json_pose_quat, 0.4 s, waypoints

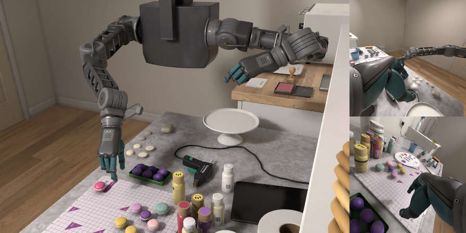R 701 98 61, -1 9 -100, 97 25 1, 33, tips 15 14 124, 15 80 125, 6 44 74, -10 40 66. L 403 373 294, -31 -62 -72, -83 55 -12, 32, tips 15 -14 124, 15 -79 126, 6 -44 74, -10 -40 66. Base. Camera 1382 612 637, -82 -38 -43, -41 91 -3
{"right": {"position": [0.701, 0.098, 0.061], "rotation": [0.032, -0.610, -0.791, -0.032], "gripper": 0.033, "thumb": [0.015, 0.014, 0.124], "index": [0.015, 0.080, 0.125], "middle": [0.006, 0.044, 0.074], "ring": [-0.010, 0.040, 0.066]}, "left": {"position": [0.403, 0.373, 0.294], "rotation": [0.301, 0.419, -0.827, 0.224], "gripper": 0.032, "thumb": [0.015, -0.014, 0.124], "index": [0.015, -0.079, 0.126], "middle": [0.006, -0.044, 0.074], "ring": [-0.010, -0.040, 0.066]}, "base": [0.000, 0.000, 0.000]}

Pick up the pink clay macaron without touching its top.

{"right": {"position": [0.741, 0.044, 0.061], "thumb": [0.014, 0.013, 0.124]}, "left": {"position": [0.403, 0.372, 0.294], "index": [0.015, -0.079, 0.125]}}
